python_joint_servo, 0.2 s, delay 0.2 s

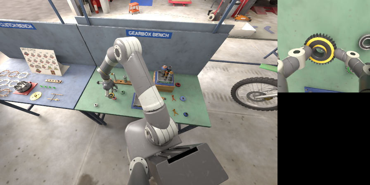R joints -8 49 18 95 -23 50 45, 564 240 92, -13 8 -99, 86 -48 -15, 40, tips 0 -35 176, 30 106 172, 0 29 177, -30 95 176. Torso joints 916. Base. Head -19 58. Camera 6 134 891, 51 -17 -84, -33 -95 0
arm.servo_j([-0.148, 0.858, 0.318, 1.656, -0.401, 0.881, 0.780])
arm.gripper.move(0.040)
arm.move_thumb(0.000, -0.035, 0.176)
arm.move_index(0.030, 0.106, 0.172)
arm.move_middle(0.000, 0.029, 0.177)
arm.move_ring(-0.030, 0.095, 0.176)
torso.move(0.916)
base.move(0.000, 0.000, 0.000)
head.move(-0.332, 1.005)

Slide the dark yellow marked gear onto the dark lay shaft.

arm.servo_j([0.013, 0.697, 0.327, 1.877, -0.361, 0.828, 0.677])
arm.gripper.move(0.026)
arm.move_thumb(0.000, -0.007, 0.167)
arm.move_index(0.030, 0.108, 0.170)
arm.move_middle(0.000, -0.006, 0.163)
arm.move_ring(-0.030, 0.094, 0.176)
head.move(-0.330, 1.005)
